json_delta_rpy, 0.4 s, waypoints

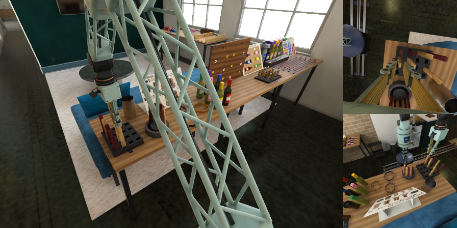R 813 -22 226, 0 -2 -100, 100 1 0, 26. Base. Camera 51 159 810, 65 -47 -59, -59 -81 0

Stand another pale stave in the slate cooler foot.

{"arm": {"position": {"x": 0.5, "y": 3.2, "z": -42.8}, "rotation": {"roll": 1.0, "pitch": -0.1, "yaw": 0.2}}, "base": {"forward": 0.1, "left": -0.1, "turn_left": 0.0}}
